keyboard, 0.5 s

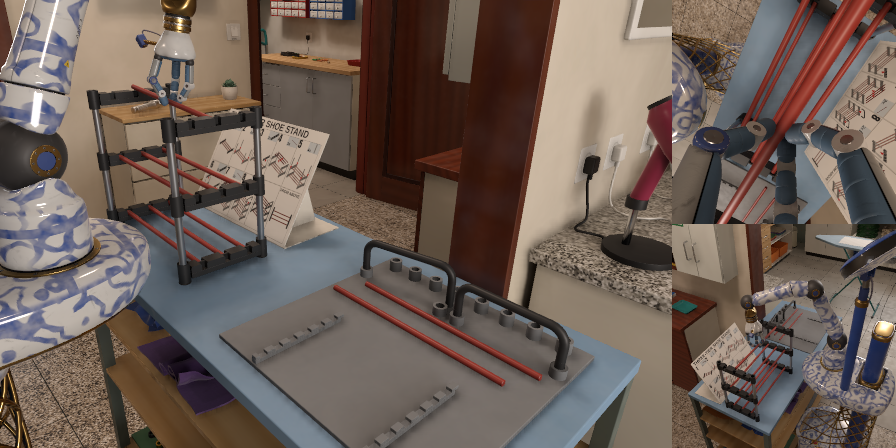R -368 216 1190, -15 99 -7, 74 16 65, 6, tips 0 -17 146, 8 5 143, -4 5 145. Base. Camera 1366, 1 40 92, 100 -2 0

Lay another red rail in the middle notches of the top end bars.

> a1 f9 w1 k1 l1 x6 middle -1 0 1
